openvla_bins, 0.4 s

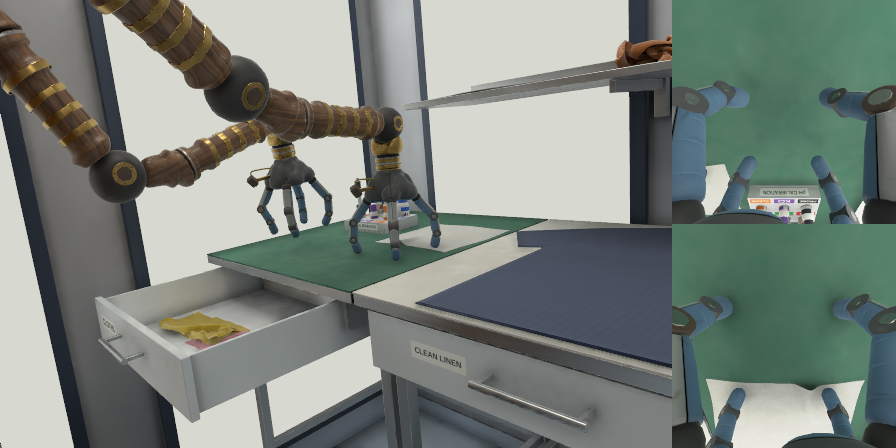R 141 48 1189, 10 98 17, 10 -18 98, 165, tips 0 -92 179, 89 0 179, 1 92 178, -93 -2 178. L -97 0 1317, 19 95 23, -98 16 13, 119, tips 0 69 179, 69 0 179, 0 -69 179, -69 0 179. Base. Camera 1083, -11 -98 -17

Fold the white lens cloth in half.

130 127 130 128 128 128 198 128 132 128 125 128 128 128 123 128 131 128 127 128 128 128 128 128 128 156 128 128 128 128 128 128 128 128 128 128 128 128 128 128 128
